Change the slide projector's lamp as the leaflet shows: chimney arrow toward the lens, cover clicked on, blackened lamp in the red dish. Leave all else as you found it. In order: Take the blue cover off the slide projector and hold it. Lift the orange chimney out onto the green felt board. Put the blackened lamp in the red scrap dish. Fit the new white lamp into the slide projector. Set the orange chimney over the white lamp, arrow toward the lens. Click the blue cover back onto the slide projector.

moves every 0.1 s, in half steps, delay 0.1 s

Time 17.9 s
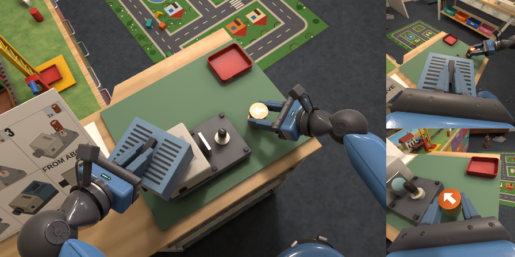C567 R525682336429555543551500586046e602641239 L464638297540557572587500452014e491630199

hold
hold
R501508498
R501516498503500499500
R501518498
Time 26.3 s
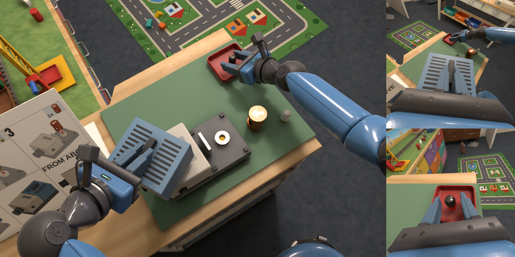C567 R510689384441553561572500570046e577621286 L464638297540557572588500452014e491630199

R522466474
R540460455500498500500
R551458442500494500500
R559470433498490499500
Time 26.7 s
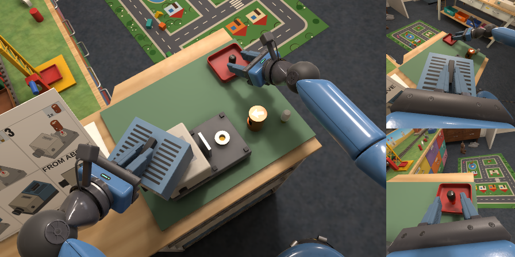C567 R516682377441553560571500570046e584629275 L464638297540557572587500452014e491630199

R561482429498488499500
R560486426498488499500
R560486426498486499500
R560486424498486499500
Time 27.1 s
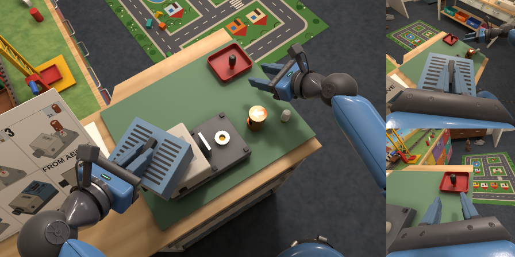C567 R529678362437555554565500576046e595637257 L464638297540557572587500452014e491630199

R560486424498486499500
R560486424499486497500
R560488424499488497500
R557494427498488499500
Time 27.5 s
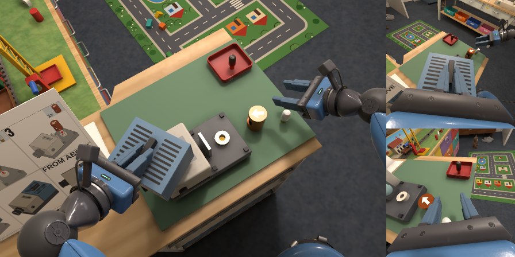C567 R544675343432557547557500582046e603641238 L464638297540557572587500452014e491630199

R552502436500488500500
R533518457500492500500
R517532478
R505524493500498500500
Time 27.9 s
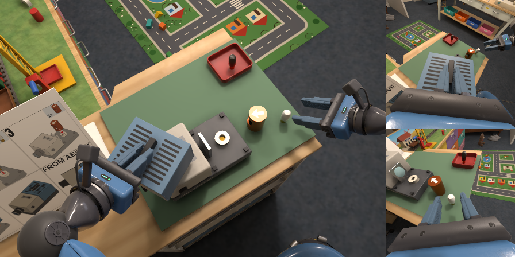C567 R552678333430557543552500585046e605641229 L464638297540557572588500452014e491630199

hold
hold
hold
hold
hold
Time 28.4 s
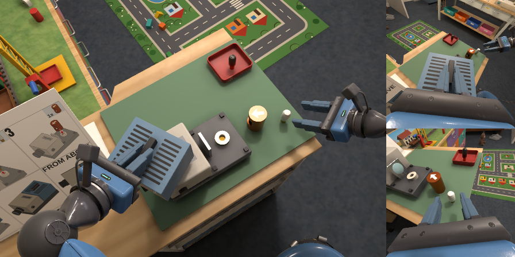C567 R552679333430557542551500586046e605641229 L464638297540557572587500452014e491630199

R489514507
R478528513
R473536515
R473538515
